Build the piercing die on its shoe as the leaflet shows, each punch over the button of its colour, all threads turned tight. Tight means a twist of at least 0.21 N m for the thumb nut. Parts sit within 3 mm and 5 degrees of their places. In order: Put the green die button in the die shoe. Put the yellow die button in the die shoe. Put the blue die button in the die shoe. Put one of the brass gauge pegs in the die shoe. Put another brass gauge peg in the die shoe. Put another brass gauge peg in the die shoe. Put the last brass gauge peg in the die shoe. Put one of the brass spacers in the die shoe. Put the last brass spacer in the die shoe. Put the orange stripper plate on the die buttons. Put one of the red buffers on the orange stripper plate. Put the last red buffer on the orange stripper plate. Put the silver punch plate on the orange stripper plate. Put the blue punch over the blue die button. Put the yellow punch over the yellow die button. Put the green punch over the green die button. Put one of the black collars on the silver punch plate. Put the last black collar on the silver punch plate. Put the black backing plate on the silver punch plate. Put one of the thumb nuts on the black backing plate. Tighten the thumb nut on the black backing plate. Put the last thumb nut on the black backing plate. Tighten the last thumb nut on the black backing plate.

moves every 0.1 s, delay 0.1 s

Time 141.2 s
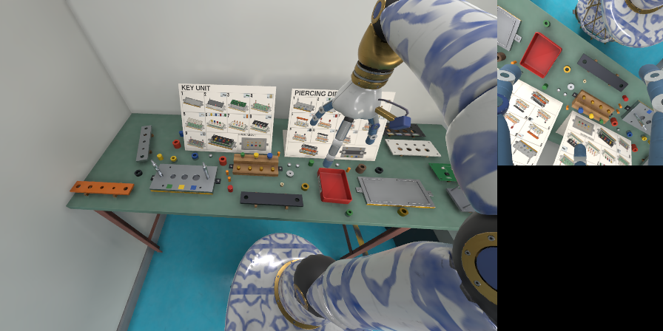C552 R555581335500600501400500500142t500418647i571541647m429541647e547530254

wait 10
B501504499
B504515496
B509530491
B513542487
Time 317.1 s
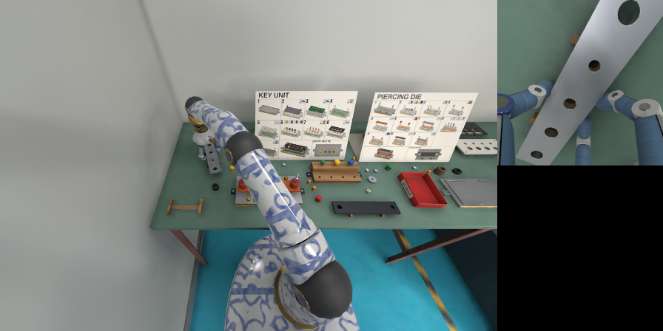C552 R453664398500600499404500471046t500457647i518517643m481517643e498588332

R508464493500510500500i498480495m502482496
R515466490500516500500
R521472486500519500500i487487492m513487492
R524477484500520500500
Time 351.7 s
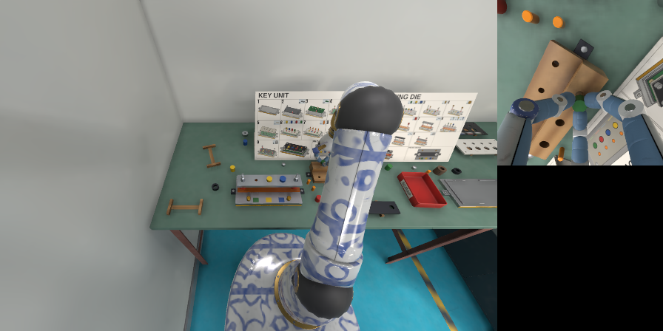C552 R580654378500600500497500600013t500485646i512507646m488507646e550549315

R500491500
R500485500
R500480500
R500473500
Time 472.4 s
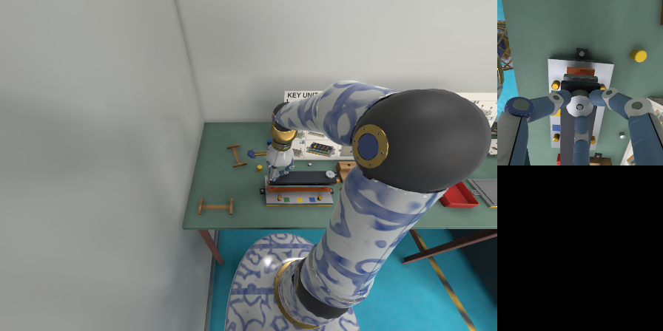C552 R525639350500600500553500585025t500480646i518511646m484512646e539532283

R501500498500561499500
R501500499500561500500
R501499498500561500500
R500499498500561500500
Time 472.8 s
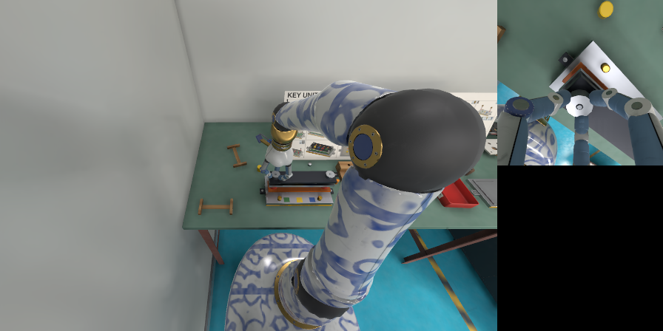C552 R525639350500600500599500514025t500479646i517511646m484512646e538532283

R500500499500562499500
R500500499500558499500
R500500499500552499500
R500499499500540500500t500506498i492497497m507494497
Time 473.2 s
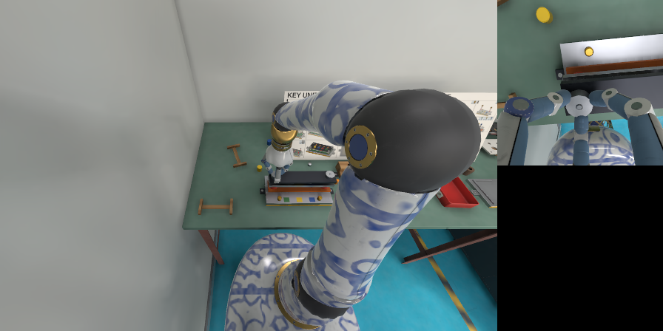C552 R525639350500600500576500435025t500479646i517511646m484511646e537532283

R500499499500526500500t500500501i500499500m501500500
R500500499500508500500t500499500i501500500m499501500
R500500499500491500500t500499499i501501499
R500500500500472500500t500499499i501501500m498501500
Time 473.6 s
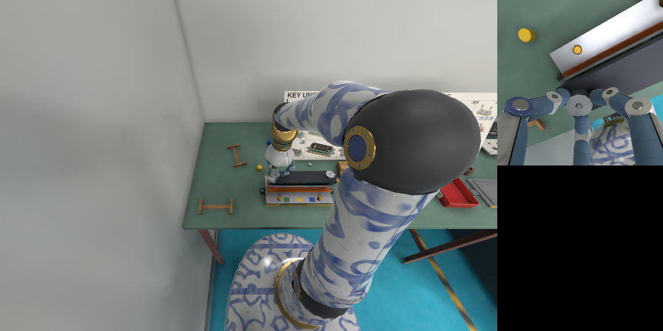C552 R525639350500600500554500416028t500477647i519511646m483512646e537532282

R500500500500455500500t500498500i502502500m497501500
R500500500500444500500t500497500i504502500m496502500
R500500500500440500500i503501500
R500500500499440500500m497501500e506500501
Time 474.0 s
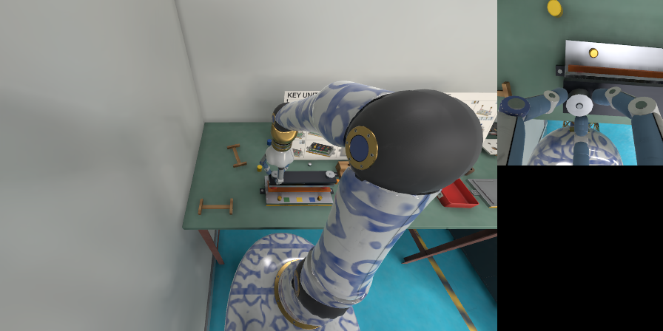C552 R525639350500600500594500467035t500474647i522513646m479514646e537532282

R500500500499441500500i501500500m498500500
R501499500499441501500
R500499500500440501500i501500500m499500500
R500500500500440501500m499500500
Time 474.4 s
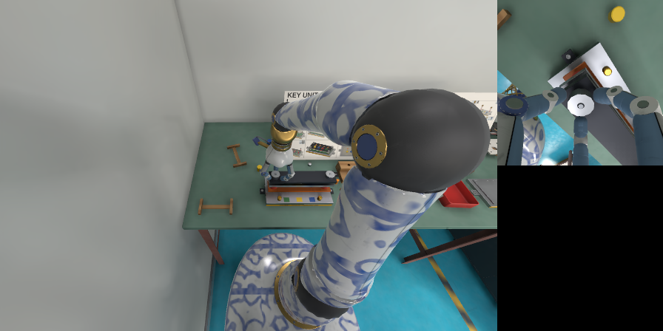C552 R525638350500600500587500550038t500473647i523513646m477514646e539532283

R500500500500441500500
R500500500500441500500
R500500500499441500500
R500500500499440500500
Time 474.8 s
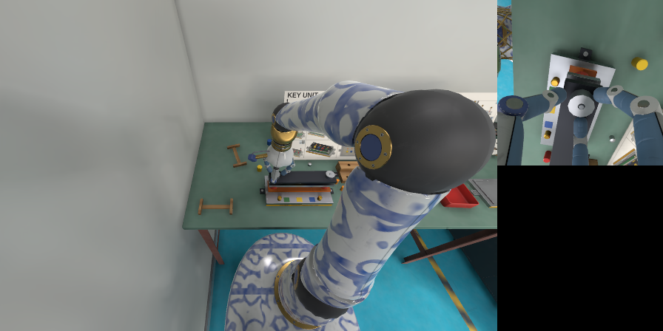C552 R525639350500600500519500598038t500473647i523513646m477514646e540532283

R500500501499440500500
R500499500500441500500
R500499500500441501500
R500500500500440501500
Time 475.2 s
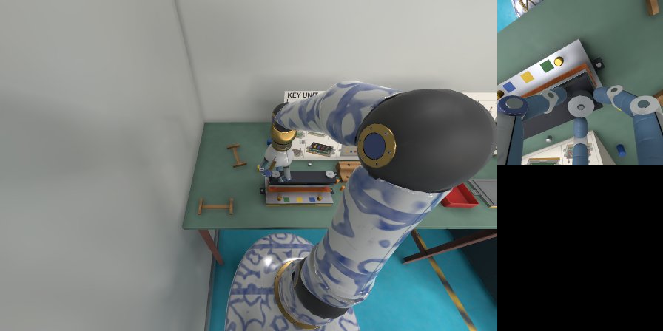C552 R525639350500600500438500579038t500473647i523513646m476514646e541532283

R501500500499440500500
R500500500499440500500
R500500500500440500500e507500501
R500500500500441500500
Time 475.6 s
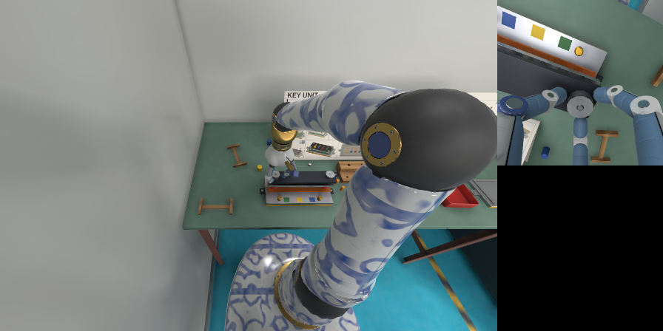C552 R525639350500600500400500505038t500473647i523513646m476514646e542532283

R501500500500440500500
R500500500500441500500
R500500500499441500500
R500499500499440500500
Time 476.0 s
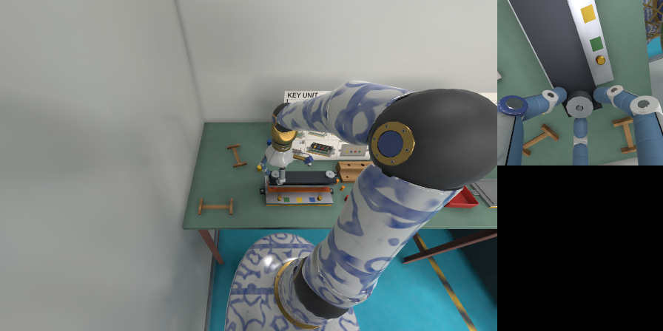C552 R525639350500600500431500428038t500473647i523513646m476514646e544532284

R500499500500440501500
R500500499500447501500t500505500i496498500m504497500
R500500499500458500500i492496500m508495500
R500500500500473500500t500505500i497498500m504497500
